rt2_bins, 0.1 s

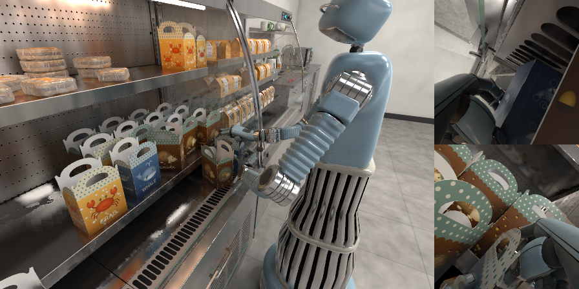R 509 -51 862, 47 -8 -88, 88 3 47, 40, tips 16 61 127, 25 118 128, 7 117 127, -9 62 67, -21 61 58. L 452 -62 818, 89 -38 27, 28 90 33, 99, tips 16 -30 127, 25 -147 127, 7 -144 128, -10 -64 60, -21 -62 53. Camera 112 883 1354, 39 -81 -44, -90 -44 0

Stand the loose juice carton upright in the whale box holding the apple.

0 127 127 136 127 128 128 157 128 128 128 128 128 128 128 128 128 128 128 129 128 128 128 128 128 128 128 128 128 56 128 128 128 128 128 128 128 128 128 128 128 128 128 128 128
